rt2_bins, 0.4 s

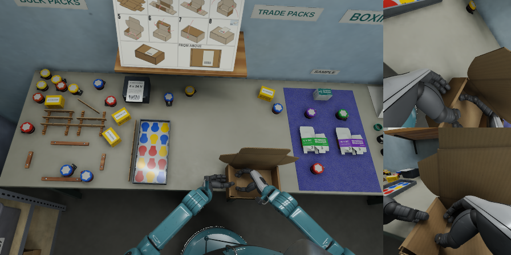R 396 -5 40, 0 64 -77, 100 -7 -6, 40, tips 15 20 125, 21 74 126, 4 75 125. L 393 48 58, 22 -94 -27, -49 -35 80, 51, tips 15 -14 124, 21 -80 126, 4 -80 125. Base. Camera 178 244 1095, 40 -4 -92, 2 -100 5

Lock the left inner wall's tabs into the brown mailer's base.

0 128 131 119 95 127 128 149 128 128 128 128 128 128 129 128 128 129 130 127 106 134 130 118 128 128 128 128 128 128 128 128 128 128 128 128
